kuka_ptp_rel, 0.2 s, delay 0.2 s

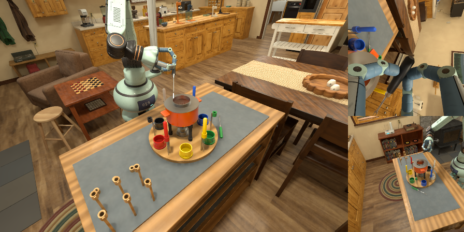R joints 35 4 119 73 80 -94, 431 -20 382, 49 78 -40, 65 -2 76, 9, tips 0 -20 133, 7 6 131, -5 6 132. Torso joints 284. Base. Camera 973 -476 639, -62 49 -61, 65 75 -6

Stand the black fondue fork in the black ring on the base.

PTP_REL {A1 2.64, A2 0.68, A3 2.17, A4 3.18, A5 1.11, A6 3.08}
GRIP(0.0)
